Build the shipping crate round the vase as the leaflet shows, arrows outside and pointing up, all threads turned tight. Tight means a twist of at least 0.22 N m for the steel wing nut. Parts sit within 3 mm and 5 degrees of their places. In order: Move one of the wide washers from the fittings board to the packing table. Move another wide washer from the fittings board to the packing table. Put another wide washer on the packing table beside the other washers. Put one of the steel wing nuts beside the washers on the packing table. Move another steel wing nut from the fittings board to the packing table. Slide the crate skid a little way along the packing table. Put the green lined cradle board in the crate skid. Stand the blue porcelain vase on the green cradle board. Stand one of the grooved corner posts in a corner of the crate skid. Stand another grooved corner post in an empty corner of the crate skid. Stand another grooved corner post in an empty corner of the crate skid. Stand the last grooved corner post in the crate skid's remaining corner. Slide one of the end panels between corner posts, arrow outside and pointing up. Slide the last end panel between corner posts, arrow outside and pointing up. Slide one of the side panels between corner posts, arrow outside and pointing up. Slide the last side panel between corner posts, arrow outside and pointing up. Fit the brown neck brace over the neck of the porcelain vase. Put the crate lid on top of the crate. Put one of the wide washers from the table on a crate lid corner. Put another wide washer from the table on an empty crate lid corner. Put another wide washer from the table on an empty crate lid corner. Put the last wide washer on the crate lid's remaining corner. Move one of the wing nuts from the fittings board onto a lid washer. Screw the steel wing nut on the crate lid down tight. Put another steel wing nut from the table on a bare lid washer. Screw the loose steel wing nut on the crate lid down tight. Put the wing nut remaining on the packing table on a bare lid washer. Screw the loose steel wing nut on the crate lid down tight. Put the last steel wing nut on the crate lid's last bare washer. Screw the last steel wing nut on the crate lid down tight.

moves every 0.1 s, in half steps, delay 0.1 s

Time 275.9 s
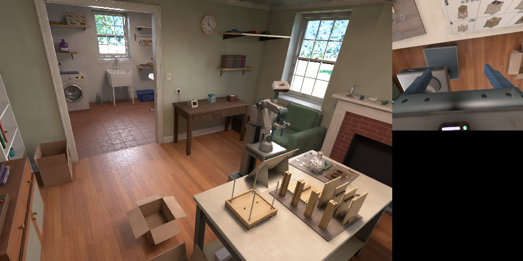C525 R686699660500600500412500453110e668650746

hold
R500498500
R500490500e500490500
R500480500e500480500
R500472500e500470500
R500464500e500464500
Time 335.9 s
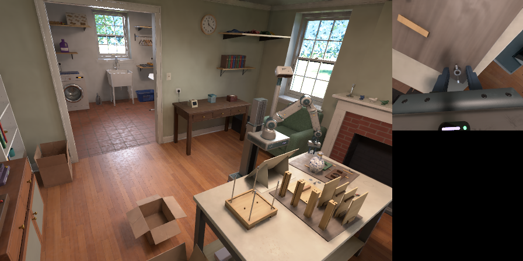C525 R808767710500600500405500531034e765632727

hold
R500502500500500500466
hold
hold
hold
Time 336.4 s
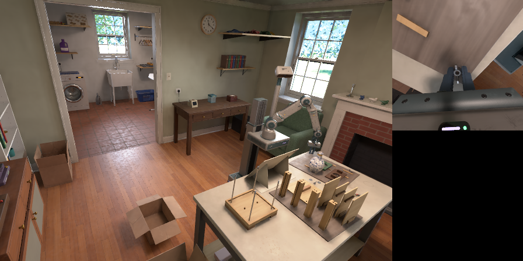C525 R807767710500600500405500531016e765632727

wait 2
R500488500
R500472500
R498440500
R498414500
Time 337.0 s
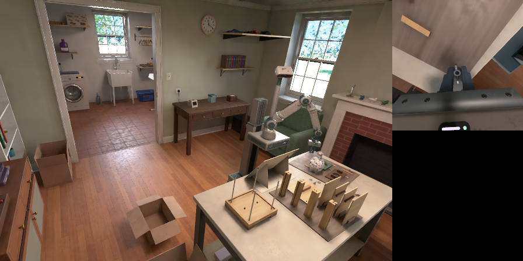C525 R807763710500600500405500531016e763630727

R498398500
R500396500
R500392500
R500390498
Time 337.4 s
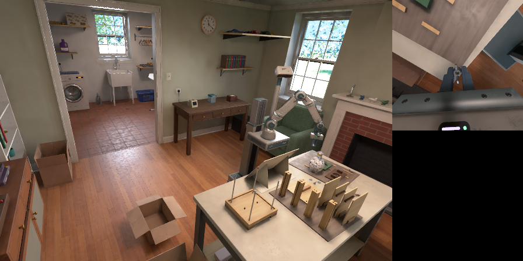C525 R808742710500600500405500531016e751621732

R497390497
R496396491
R493408479
R487424466
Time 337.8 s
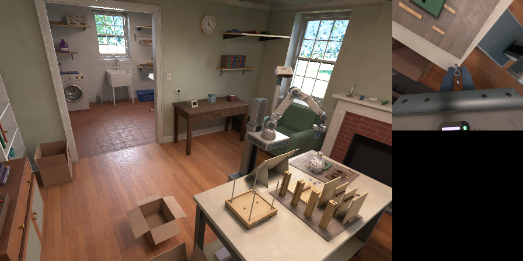C525 R807719709500600500405500531016e738614736

R481442449
R475458434
R470476419
R467488407
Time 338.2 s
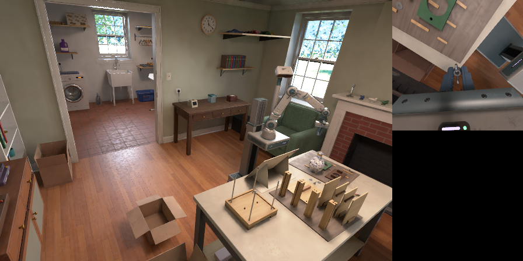C525 R803707697500600500405500531016e731612735

R465494400
R464498398
R462500396
R462500396
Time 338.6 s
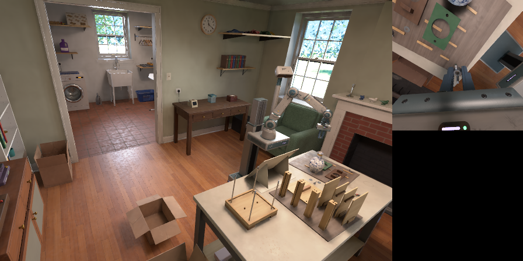C525 R795706676500600500405500531016e732613729

R461500394
R461500394
R461500394
R461500394
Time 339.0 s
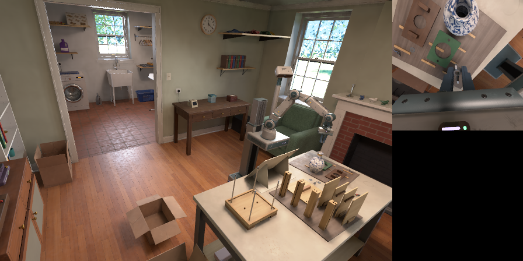C525 R786706651501600500405500531016e735617717

R463500392499498502500
R463500394
R461500394
R461500394
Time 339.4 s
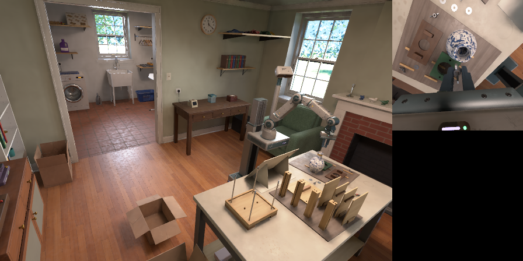C525 R778706632500600500405499530016e737622708

R462500396
R464500398
R464500398
R465504400
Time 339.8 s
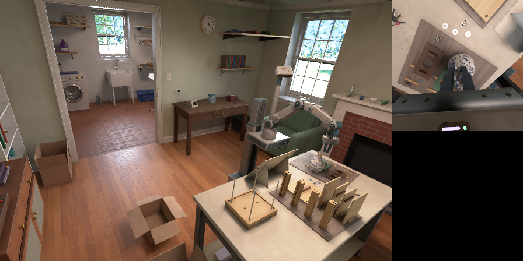C525 R770706610500600500405500530016e738631693

R466514405
R471524415
R478542429500498500500
R484558444
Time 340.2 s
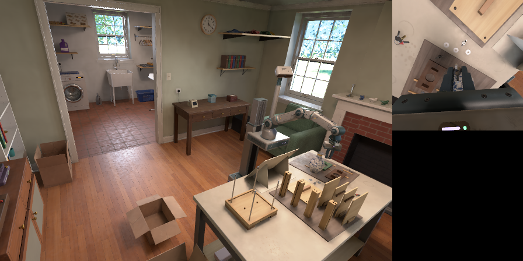C525 R763710591500600500405500530016e736647677

R492576459
R497590472
R500602484
R501608489
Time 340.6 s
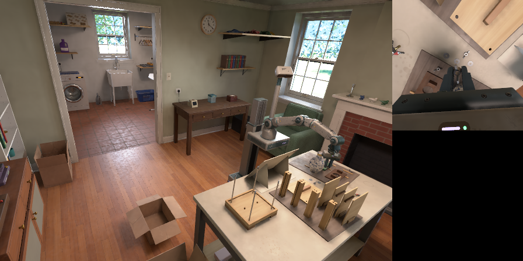C525 R761727583500600501404500529016e736661667

R502608491
R502608493
R502604493
R500596494
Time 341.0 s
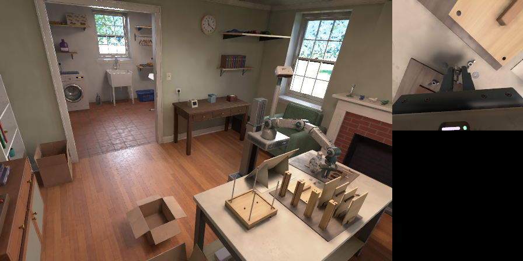C525 R762753581500600501404500530016e738672663

R501572496
R501546498
R502520500
hold
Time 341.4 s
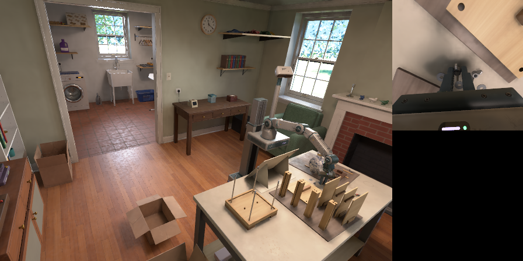C525 R762764580500600500405500530016e738679661

hold
hold
hold
R500506500
R500514500
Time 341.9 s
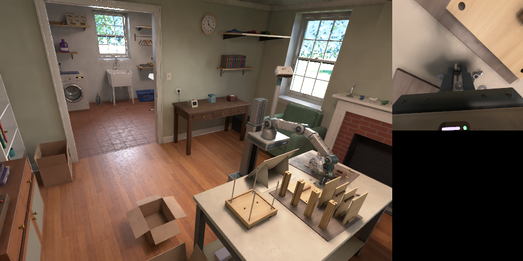C525 R762764580500600500404500530016e738679661

R500520500
R500520500
R498516500
R500510500
